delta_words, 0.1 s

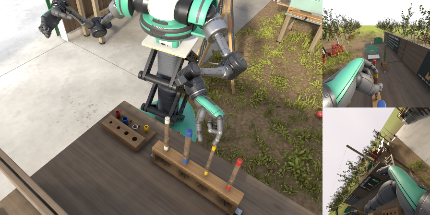R -427 528 976, 66 -5 -75, -74 9 -66, 96, tips 15 -12 123, 21 106 124, 4 106 125, -13 107 122, -28 104 102. L 147 651 477, -15 76 -63, -87 20 45, 18, tips 15 -25 125, 17 -73 126, 6 -44 74, -10 -40 66, -21 -39 59. Base. Camera 953, 0 73 69, 100 0 0

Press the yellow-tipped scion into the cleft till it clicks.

R near 3 tipaway 0 L left 1 down 14 near 3 tipaway 2 close 3t500500500i497507499m500500500r500500500l500500500 B500500500
